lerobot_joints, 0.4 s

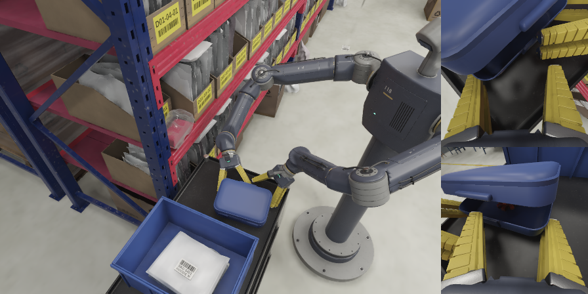R joints 78 38 -116 69 -8 42 -102, 718 -155 889, 25 86 -45, 86 -41 -30, 107. L joints 88 3 -121 99 -162 77 104, 611 -92 873, 60 -12 -79, 4 -98 18, 110. Camera 1116 501 1959, -31 -62 -72, -89 45 -1
{"right_j1.pos": 78.4, "right_j2.pos": 37.5, "right_j3.pos": -115.6, "right_j4.pos": 68.8, "right_j5.pos": -7.8, "right_j6.pos": 41.7, "right_j7.pos": -102.4, "right_grip.pos": 97, "left_j1.pos": 87.9, "left_j2.pos": 2.6, "left_j3.pos": -121.5, "left_j4.pos": 98.9, "left_j5.pos": -162.0, "left_j6.pos": 76.7, "left_j7.pos": 103.9, "left_grip.pos": 100}

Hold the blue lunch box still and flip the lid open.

{"right_j1.pos": 78.2, "right_j2.pos": 38.0, "right_j3.pos": -115.1, "right_j4.pos": 69.1, "right_j5.pos": -9.2, "right_j6.pos": 40.3, "right_j7.pos": -103.2, "right_grip.pos": 73, "left_j1.pos": 87.7, "left_j2.pos": 2.9, "left_j3.pos": -121.2, "left_j4.pos": 98.9, "left_j5.pos": -162.1, "left_j6.pos": 76.4, "left_j7.pos": 103.3, "left_grip.pos": 100}
